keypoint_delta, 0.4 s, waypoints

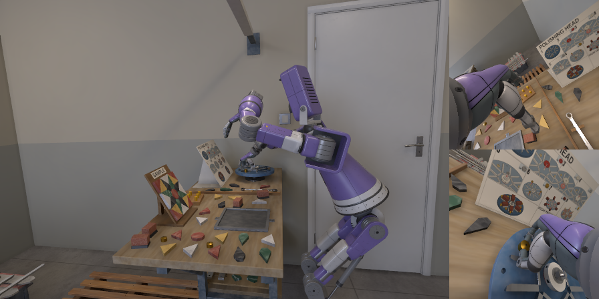R 125 408 1720, 0 100 0, -87 0 49, 9, tips 17 29 106, 18 64 108, 7 44 63, -10 42 56. L 61 137 1447, 0 100 0, 98 0 -21, 96, tips 15 12 123, 21 -106 124, 4 -106 125, -13 -107 122. Base. Camera 480, -1 15 99, 100 5 0

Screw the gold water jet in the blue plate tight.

R500500498481500496522500506t501510495i502488494m500500500r500499501 L500500500 B500500500
